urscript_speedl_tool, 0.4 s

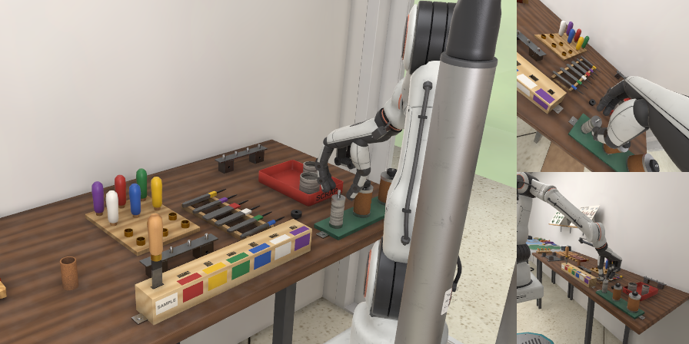R 216 598 1279, -5 100 4, -76 -6 64, 40, tips 21 36 177, 33 97 178, 10 97 178, -14 57 94, -30 55 84. Base. Camera 1512, 2 40 91, 100 -4 0

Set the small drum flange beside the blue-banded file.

speedl(in_tool([0.000, -0.003, 0.044, -0.01, 0.00, 0.00]), a=5)
rq_move(181)
set_thumb([0.000, 0.000, 0.000])
set_index([0.000, 0.000, 0.000])
set_middle([0.000, 0.000, 0.000])
set_ring([0.000, 0.000, 0.000])
set_little([0.000, 0.000, 0.000])
set_base([0.000, 0.000, 0.000])
